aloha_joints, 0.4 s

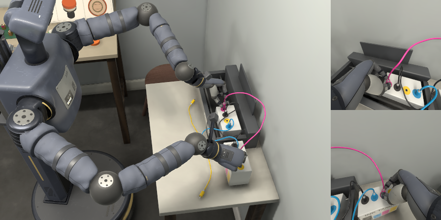R joints 83 34 -89 76 49 -44 92, 748 -134 128, 27 49 -83, 92 -39 7, 0, tips 15 37 125, 16 59 126, 7 45 65, -10 42 58, -21 41 53. L joints 95 29 -108 90 45 -64 137, 696 115 127, 40 -40 -83, -68 -73 2, 1, tips 15 -36 124, 16 -58 126, 7 -45 65, -10 -42 58, -22 -41 52. Torso joints 597. Base. Camera 595 -853 1190, -9 65 -76, 99 10 -3
[1.666, 0.515, -1.879, 1.568, 0.787, -1.123, 2.386, 0.01, 0.015, -0.036, 0.124, 0.016, -0.058, 0.126, 0.007, -0.045, 0.065, -0.010, -0.042, 0.058, -0.022, -0.041, 0.052, 1.443, 0.592, -1.558, 1.325, 0.862, -0.763, 1.611, 0.00, 0.015, 0.037, 0.125, 0.016, 0.059, 0.126, 0.007, 0.045, 0.065, -0.010, 0.042, 0.058, -0.021, 0.041, 0.053, 0.597, 0.000, 0.000, 0.000]

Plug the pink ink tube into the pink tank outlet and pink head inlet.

[1.647, 0.513, -1.881, 1.559, 0.770, -1.109, 2.399, 0.00, 0.016, -0.045, 0.121, 0.017, -0.049, 0.123, 0.007, -0.045, 0.064, -0.011, -0.043, 0.057, -0.022, -0.041, 0.051, 1.439, 0.587, -1.584, 1.313, 0.850, -0.732, 1.633, 0.00, 0.016, 0.045, 0.122, 0.017, 0.049, 0.123, 0.007, 0.045, 0.064, -0.010, 0.042, 0.057, -0.021, 0.041, 0.052, 0.598, 0.000, 0.000, 0.000]
